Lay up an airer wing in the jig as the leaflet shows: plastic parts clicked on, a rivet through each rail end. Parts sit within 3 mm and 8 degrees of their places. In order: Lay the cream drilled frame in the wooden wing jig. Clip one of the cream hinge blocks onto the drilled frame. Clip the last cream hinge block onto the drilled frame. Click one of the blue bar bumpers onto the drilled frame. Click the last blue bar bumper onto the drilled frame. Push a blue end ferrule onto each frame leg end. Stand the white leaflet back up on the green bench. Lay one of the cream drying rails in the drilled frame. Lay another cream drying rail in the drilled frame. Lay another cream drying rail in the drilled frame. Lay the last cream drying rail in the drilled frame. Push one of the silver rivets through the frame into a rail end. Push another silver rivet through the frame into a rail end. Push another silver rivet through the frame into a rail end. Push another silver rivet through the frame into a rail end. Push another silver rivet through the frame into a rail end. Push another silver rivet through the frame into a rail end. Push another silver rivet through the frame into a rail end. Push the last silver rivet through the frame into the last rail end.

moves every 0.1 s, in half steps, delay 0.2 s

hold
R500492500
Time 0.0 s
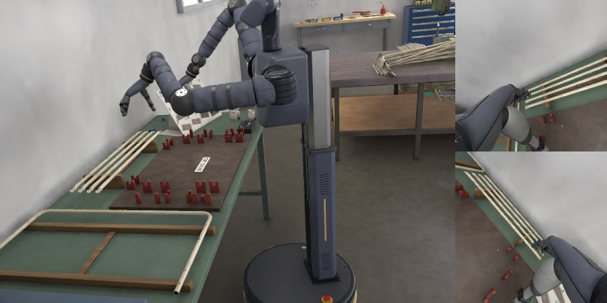C522 R430628751500600500400500492096t515488623i521606624m504606625r487607622l472604602e509523753 L395607656500600500600500508096t515512623i521394624m504394625r487393622l472396602e451587589

R500480500
R500478500
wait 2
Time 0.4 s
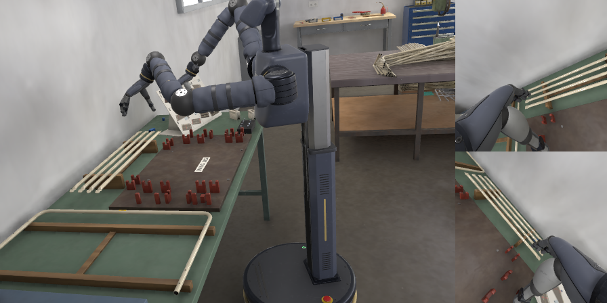C522 R430625751500600500400500492096t515488623i521606624m504606625r487607622l472604602e511522752 L395607656500600500600500508096t515512623i521394624m504394625r487393622l472396602e451587589

R500500500
hold
B499500502
B498500508
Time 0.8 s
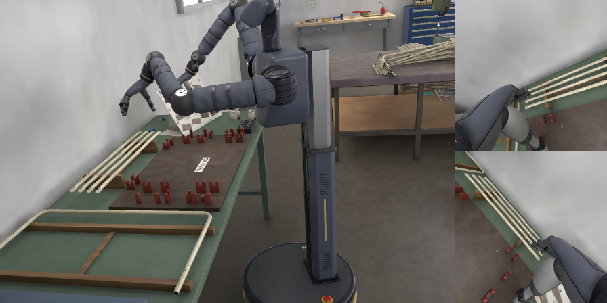C522 R430625751500600500400500492096t515488623i521606624m504606625r487607622l472604602e511521752 L395607656500600500600500508096t515512623i521394624m504394625r487393622l472396602e451587589

B495500517
B493500526
R500498496 L502498495 B490500535
B488500543
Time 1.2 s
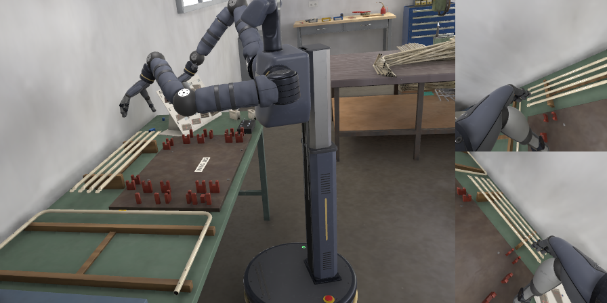C522 R428625747500600500401500489096t515488623i521606624m504606625r487607622l472604602e509521751 L396608652500600500599500511096t515512623i521394624m504394625r487393622l472396602e454587587

B485499550
B484499556
L501500497 B482499562
R499500498 B480499567
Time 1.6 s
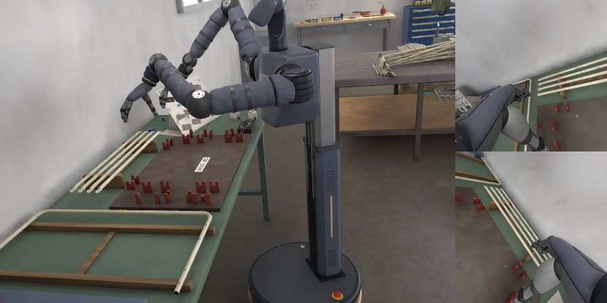C522 R420625731500600500403500476096t515488623i521606624m504606625r487607622l472604602e501521746 L402607632500600500597500524096t515512623i521394624m504394625r487393622l472396602e466587576

B479499573
R502498498 B478498577
B477498580
B476498581
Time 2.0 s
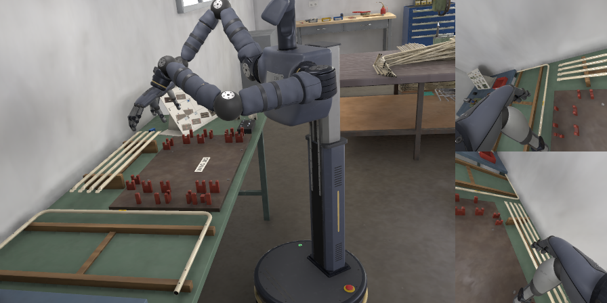C522 R413625704500600500410500457096t515488623i521606624m504606625r487607622l472604602e490521737 L416607604500600500590500543096t515512623i521394624m504394625r487393622l472396602e489587563

L502498500 B476498582
B475498584
B475498584
B476498582
